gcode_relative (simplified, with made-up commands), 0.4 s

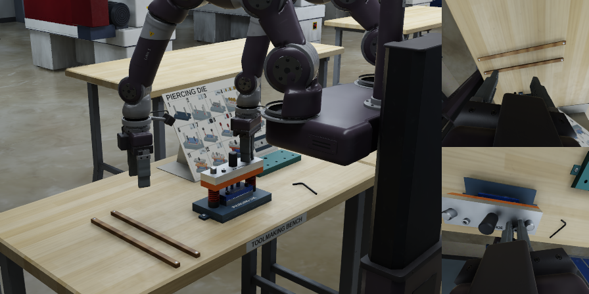R 369 -17 141, 0 0 -100, 34 -94 0, 12. L 389 359 184, 1 0 -100, 93 -37 1, 70. Base. Camera -702 1198 736, 66 -68 -33, -72 -69 0

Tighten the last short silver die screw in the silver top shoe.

T1 G91 G1 X0.3 Y-0.5 Z0.0 A0.0 B0.0 C-7.2 S26.7
T2 G91 G1 X0.0 Y-0.1 Z0.0
